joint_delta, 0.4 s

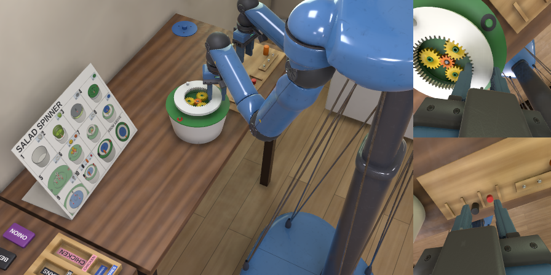R joints 12 8 102 0 -111 0, 472 -299 136, 0 0 -100, -20 -98 0, 42. L joints -35 17 93 0 -110 -25, 453 -43 151, 0 0 -100, -87 -50 0, 35. Torso joints 832. Base. Camera -179 1187 1458, 32 -59 -74, -88 -48 0

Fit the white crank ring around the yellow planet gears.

R500500501500500500500 L498499486494513506490
